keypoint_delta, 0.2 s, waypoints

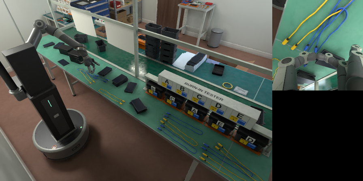R -480 1053 1466, 24 97 1, 9 -3 100, 0, tips 0 -15 157, 30 111 168, 0 6 159, -30 111 168. Base. Camera 1868, -2 68 74, 100 3 0

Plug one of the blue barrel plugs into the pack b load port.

R498513478500501501498499520t500495501i500510492m500510501r500510492 B500500500
